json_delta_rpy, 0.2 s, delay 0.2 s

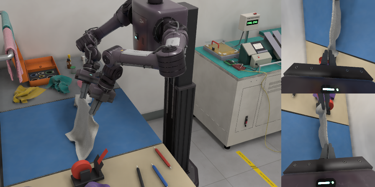R 459 58 989, 45 47 -76, 86 0 50, 2. L 459 210 991, 50 0 -86, -86 0 -50, 2. Base. Camera 734 1334 1744, -36 -79 -50, -91 41 -1

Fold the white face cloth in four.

{"right": {"position": {"x": -0.6, "y": -0.2, "z": 19.6}, "grip": 0.00}, "left": {"position": {"x": -0.7, "y": 0.0, "z": 19.4}, "grip": 0.00}}
